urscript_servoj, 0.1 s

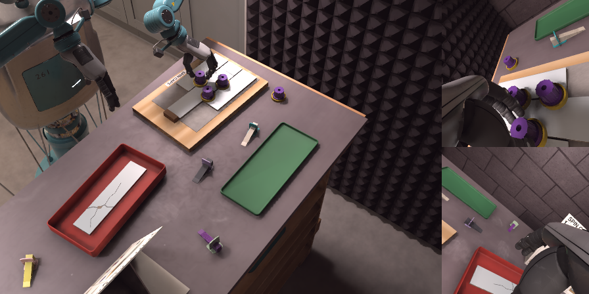R joints 129 17 -79 96 -99 98 -103, 508 -27 250, 0 0 -100, 100 0 0, 96, tips 15 -12 123, 21 106 124, 4 106 125. L joints 130 60 -114 126 67 -94 109, 488 314 67, 0 -1 -100, -71 -70 1, 32, tips 15 -23 124, 24 -71 125, 6 -70 126. Torso joints 223. Base. Camera 1367 -391 1130, -46 41 -79, 69 72 -3
servoj([2.2488, 0.3053, -1.3851, 1.6707, -1.7219, 1.7187, -1.8029]) # right
rq_move(0) # right
set_thumb([0.015, -0.012, 0.123]) # right
set_index([0.021, 0.106, 0.124]) # right
set_middle([0.004, 0.106, 0.125]) # right
servoj([2.2673, 1.0385, -1.9894, 2.2046, 1.1676, -1.6415, 1.8978]) # left
rq_move(170) # left
set_thumb([0.015, -0.023, 0.124]) # left
set_index([0.024, -0.071, 0.125]) # left
set_middle([0.006, -0.070, 0.126]) # left
set_torso([0.223])
set_base([0.000, 0.000, 0.0000])

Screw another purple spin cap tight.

servoj([2.2401, 0.3067, -1.3899, 1.6728, -1.7268, 1.7124, -1.8018]) # right
servoj([2.2217, 0.8546, -1.9924, 2.0333, 1.3478, -1.8426, 2.3361]) # left
set_thumb([0.016, -0.024, 0.124]) # left
set_index([0.024, -0.070, 0.125]) # left
set_torso([0.226])
